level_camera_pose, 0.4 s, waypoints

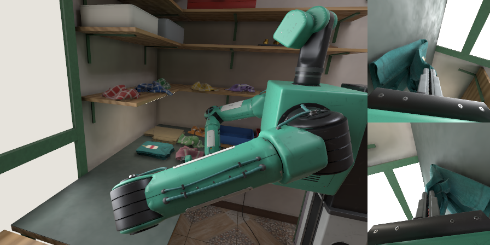R -43 495 846, -94 33 7, 33 94 -7, 3. L -59 487 725, -86 33 40, -32 -94 9, 3. Base. Camera 1387, 1 28 96, 100 -5 0
R489624462406533507533594493003 L485622431414533540468406509003 B500500500

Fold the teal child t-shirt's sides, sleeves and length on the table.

R490625461406533506532594494000 L486623431414533540468406509006
